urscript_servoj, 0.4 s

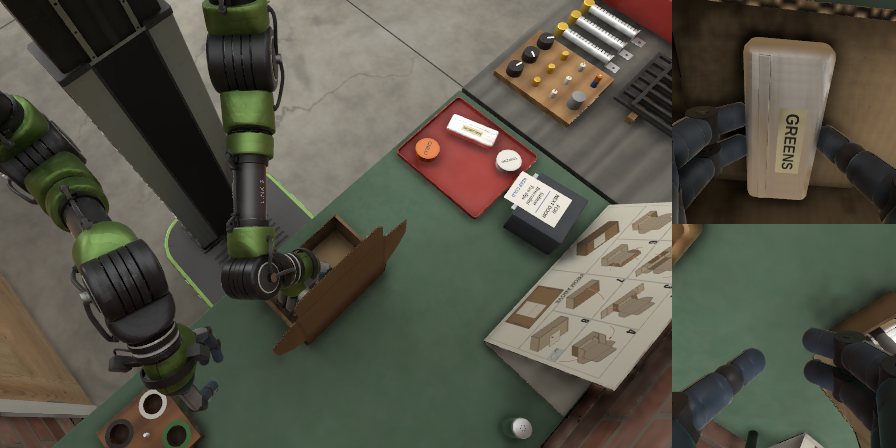R joints 0 -5 121 -19 -75 -144, 501 -243 248, 14 8 -99, -82 57 -7, 24, tips 0 -21 145, 12 20 146, -12 20 146. L joints -43 20 51 -33 -96 -40, 463 -33 23, 14 0 -99, -1 100 0, 40, tips 0 28 145, 12 -30 146, -12 -29 146. Torso joints 836. Base. Camera 702 -137 989, -30 24 -92, 69 72 -4
servoj([-0.0056, -0.0901, 2.1073, -0.3289, -1.3009, -2.5141]) # right
rq_move(206) # right
set_thumb([0.000, -0.021, 0.145]) # right
set_index([0.012, 0.020, 0.146]) # right
set_middle([-0.012, 0.020, 0.146]) # right
servoj([-0.7483, 0.3516, 0.8974, -0.5779, -1.6776, -0.6914]) # left
rq_move(173) # left
set_thumb([0.000, 0.028, 0.145]) # left
set_index([0.012, -0.030, 0.146]) # left
set_middle([-0.012, -0.029, 0.146]) # left
set_torso([0.836])
set_base([0.000, 0.000, 0.0000])

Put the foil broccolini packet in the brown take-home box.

servoj([-0.0052, -0.0889, 2.1056, -0.3284, -1.3012, -2.5145]) # right
servoj([-0.7480, 0.3575, 0.8782, -0.5770, -1.6655, -0.6844]) # left
rq_move(203) # left
set_thumb([0.000, 0.017, 0.142]) # left
set_index([0.012, -0.020, 0.144]) # left
set_middle([-0.012, -0.019, 0.144]) # left
set_base([0.000, 0.000, 0.0001])
